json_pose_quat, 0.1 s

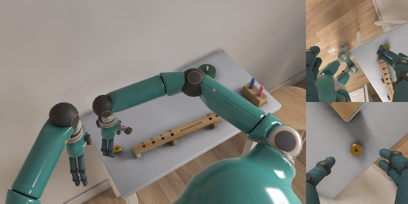R 493 155 68, 0 0 -100, -67 74 0, 80, tips 0 -49 146, 12 48 147, -12 48 147. L 397 286 235, 0 0 -100, 83 -56 0, 126, tips 0 75 145, 12 -74 147, -12 -74 147. Base. Camera -128 320 1138, 52 -29 -80, -54 -84 -5
{"right": {"position": [0.493, 0.155, 0.068], "rotation": [0.001, 0.360, -0.933, 0.000], "gripper": 0.080, "thumb": [0.000, -0.049, 0.146], "index": [0.012, 0.048, 0.147], "middle": [-0.012, 0.048, 0.147]}, "left": {"position": [0.397, 0.286, 0.235], "rotation": [0.000, -0.882, -0.471, 0.002], "gripper": 0.126, "thumb": [0.000, 0.075, 0.145], "index": [0.012, -0.074, 0.147], "middle": [-0.012, -0.074, 0.147]}, "base": [0.000, 0.000, 0.000]}

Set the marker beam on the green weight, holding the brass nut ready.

{"right": {"position": [0.493, 0.154, 0.062], "gripper": 0.070, "thumb": [0.000, -0.040, 0.146], "index": [0.012, 0.040, 0.147], "middle": [-0.012, 0.040, 0.147]}}
